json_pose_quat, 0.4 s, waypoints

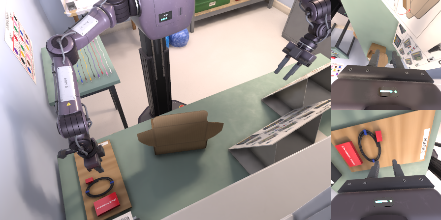R 484 -554 941, 0 4 -100, -98 19 0, 38. L 590 258 1109, 0 -59 -81, 100 1 -1, 36. Base. Camera 982 -475 1764, -57 27 -78, 49 87 -6
{"right": {"position": [0.484, -0.554, 0.941], "rotation": [0.016, -0.637, 0.771, 0.016], "gripper": 0.038}, "left": {"position": [0.590, 0.258, 1.109], "rotation": [0.217, 0.669, 0.676, -0.221], "gripper": 0.036}, "base": [0.000, 0.000, 0.000]}

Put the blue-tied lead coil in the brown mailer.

{"right": {"position": [0.496, -0.578, 0.915], "rotation": [0.012, -0.637, 0.771, 0.007]}}
